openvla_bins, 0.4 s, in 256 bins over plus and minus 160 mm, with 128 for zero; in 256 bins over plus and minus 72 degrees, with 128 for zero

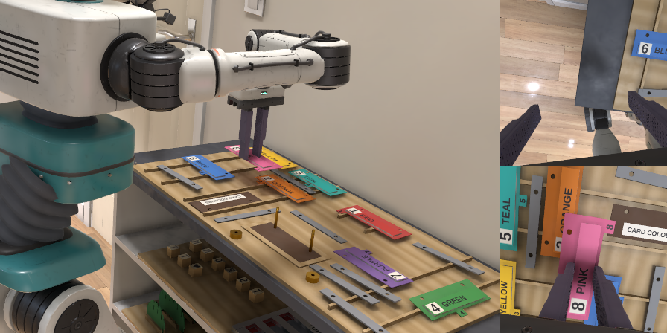R 1 -33 1544, -10 93 37, -80 14 -58, 27. L -281 -171 1631, -11 93 35, 79 30 -54, 128. Base. Camera 1399, 11 -93 -35

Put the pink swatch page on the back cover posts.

148 161 46 128 128 128 39 128 128 128 128 128 128 255 128 128 128
